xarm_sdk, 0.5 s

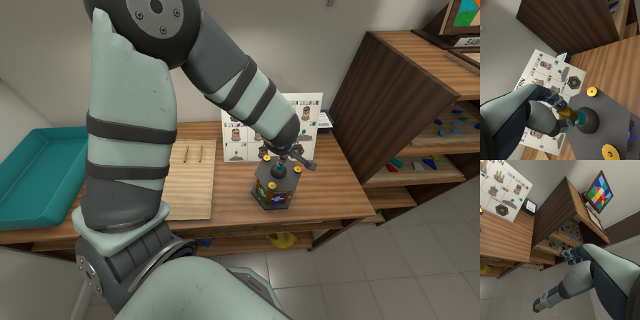R 404 -254 422, 1 0 -100, 100 0 1, 81, tips 13 -10 103, 18 89 104, 3 90 105, -11 90 102. L 482 116 235, 0 1 -100, -99 -11 0, 21, tips 13 -22 104, 20 -55 105, 5 -56 105, -8 -34 52. Base. Head 33 53. Camera 115 38 684, 51 33 -80, 55 -84 0
right.set_servo_cartesian([403.8, -253.7, 421.6, 179.6, -0.1, 90.0])
right.set_gripper_position(850)
right.move_thumb(12.5, -10.3, 103.3)
right.move_index(17.8, 89.0, 104.3)
right.move_middle(3.3, 89.6, 105.3)
right.move_ring(-10.6, 89.9, 102.2)
left.set_servo_cartesian([482.1, 115.7, 234.9, 179.9, 0.8, -83.6])
left.set_gripper_position(225)
left.move_thumb(13.1, -22.0, 104.3)
left.move_index(19.8, -55.4, 104.7)
left.move_middle(5.3, -56.3, 105.0)
left.move_ring(-8.1, -33.7, 52.0)
base.move(0.0, 0.0, 0.0)
head.move(33.1, 52.7)

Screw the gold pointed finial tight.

right.set_servo_cartesian([404.0, -252.1, 421.9, 179.6, 0.1, 90.0])
left.set_servo_cartesian([479.7, 117.2, 234.3, 180.0, 0.4, -141.6])
left.set_gripper_position(69)
left.move_thumb(13.4, -37.1, 100.3)
left.move_index(18.9, -48.9, 103.0)
left.move_middle(5.3, -49.4, 103.0)
left.move_ring(-8.1, -33.7, 48.8)
base.move(0.0, 0.1, 0.0)
